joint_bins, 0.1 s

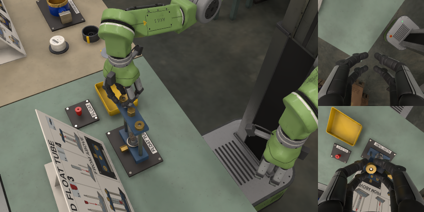R joints -16 27 29 56 123 144 19, 595 -49 201, 0 0 -100, -50 86 0, 11, tips 19 -14 147, 18 14 147, -18 14 147, -18 -13 147. L joints 24 -42 84 72 120 149 128, 381 329 208, 2 -1 -100, -84 -55 -2, 12, tips 18 14 146, 18 -14 146, -18 -14 146, -18 14 146. Torso joints 847. Base. Camera 819 531 962, -31 -53 -79, -88 48 2

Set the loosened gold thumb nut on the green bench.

128 131 121 134 125 131 168 24 128 128 128 128 128 128 128 128 128 128 128 128 128 128 128 128 128 128 128 25 128 128 128 128 128 128 128 128 128 128 128 128 128 128 128 128
